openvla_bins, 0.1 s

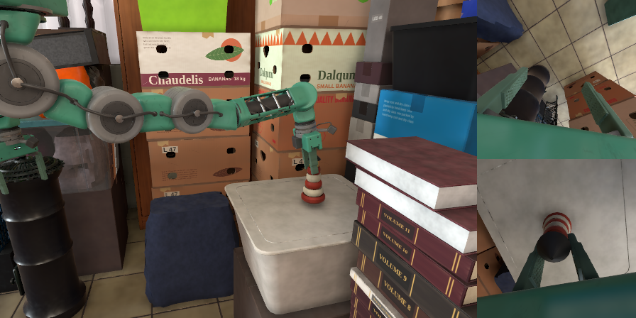R 240 38 1006, 21 91 36, 20 32 -93, 41. L -662 73 950, 9 95 31, -49 32 -81, 104. Base. Camera 1119, 0 -95 -32

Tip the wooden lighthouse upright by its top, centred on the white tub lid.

126 130 129 128 127 130 96 128 128 128 128 128 128 255 128 128 128
